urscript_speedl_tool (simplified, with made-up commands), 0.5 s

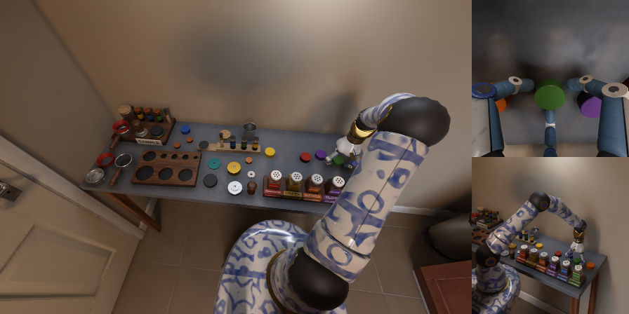R 446 691 473, 0 100 1, -76 -1 65, 56, tips 0 -36 137, 31 18 137, -31 18 137. Base. Camera 1519, 0 81 58, 100 0 0

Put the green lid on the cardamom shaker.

speedl(in_tool([0.000, 0.000, 0.001, 0.00, 0.00, 0.00]), a=5)
rq_move(209)
set_thumb([0.000, 0.018, -0.006])
set_index([-0.021, -0.011, -0.010])
set_middle([0.021, -0.011, -0.010])
set_base([0.000, 0.000, 0.000])
